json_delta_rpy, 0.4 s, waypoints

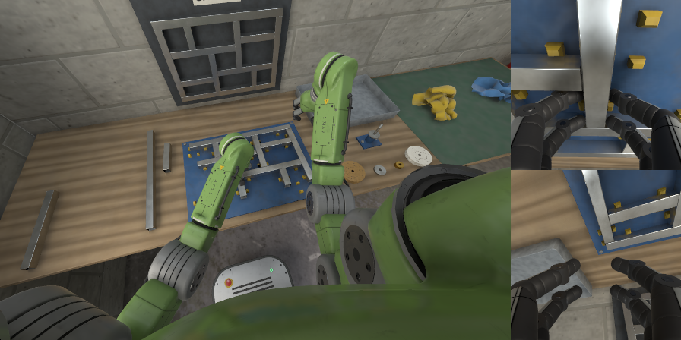R 586 -335 180, 44 -13 -89, 27 96 0, 35, tips 18 -25 146, 18 26 146, -18 25 146, -18 -25 146. L 528 -48 22, 39 0 -92, 1 100 1, 24, tips 18 20 146, 18 -20 146, -18 -20 146, -18 20 146. Base. Camera 125 -19 663, 49 -13 -86, -25 -97 0

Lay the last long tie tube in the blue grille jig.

{"right": {"position": {"x": 0.1, "y": 0.1, "z": 0.0}, "thumb": {"thumb_x": 0.0, "thumb_y": -0.1, "thumb_z": 0.0}, "index": {"index_x": 0.0, "index_y": -0.7, "index_z": -0.1}, "middle": {"middle_x": 0.0, "middle_y": 0.4, "middle_z": -0.1}, "ring": {"ring_x": 0.0, "ring_y": -0.1, "ring_z": -0.1}}, "left": {"position": {"x": 5.3, "y": 11.8, "z": 41.9}, "grip": 0.26, "thumb": {"thumb_x": 0.0, "thumb_y": 4.7, "thumb_z": 0.0}, "index": {"index_x": 0.0, "index_y": -3.3, "index_z": 0.0}, "middle": {"middle_x": 0.0, "middle_y": -4.8, "middle_z": 0.0}, "ring": {"ring_x": 0.0, "ring_y": 3.8, "ring_z": 0.0}}, "base": {"forward": -0.1, "left": 0.0, "turn_left": 0.0}}
